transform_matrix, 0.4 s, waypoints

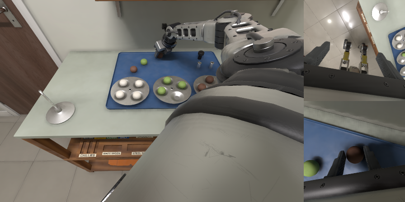R 501 -645 29, 50 -19 -85, -35 -94 0, 43. L 461 108 434, 0 0 -100, 0 -100 0, 110. Base. Head -51 52. Camera 87 -58 480, 39 -48 -79, -78 -63 0
right matrix: 0.794 -0.353 0.496 0.501 -0.299 -0.936 -0.187 -0.645 0.530 0.000 -0.848 0.029; gripper: 0.043
left matrix: 1.000 0.000 0.001 0.461 0.000 -1.000 0.000 0.108 0.001 0.000 -1.000 0.434; gripper: 0.110
base: 0.000 0.000 0.000
head: -0.890 0.908

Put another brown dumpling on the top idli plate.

right matrix: 0.798 -0.348 0.493 0.501 -0.297 -0.938 -0.180 -0.644 0.525 -0.003 -0.851 0.029; gripper: 0.037
head: -0.893 0.906
